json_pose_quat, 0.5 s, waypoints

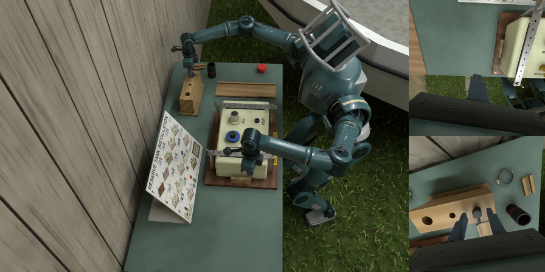R 572 -457 147, 0 0 -100, -38 -92 0, 44. L 491 331 291, -1 0 -100, -51 -86 0, 0. Base. Camera 761 1151 1593, -8 -62 -78, -97 22 -8
{"right": {"position": [0.572, -0.457, 0.147], "rotation": [0.002, 0.981, -0.194, -0.001], "gripper": 0.044}, "left": {"position": [0.491, 0.331, 0.291], "rotation": [0.001, 0.964, -0.267, -0.002], "gripper": 0.000}, "base": [0.000, 0.000, 0.000]}

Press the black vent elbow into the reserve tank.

{"right": {"position": [0.572, -0.457, 0.129], "rotation": [0.001, 0.981, -0.194, -0.001]}}
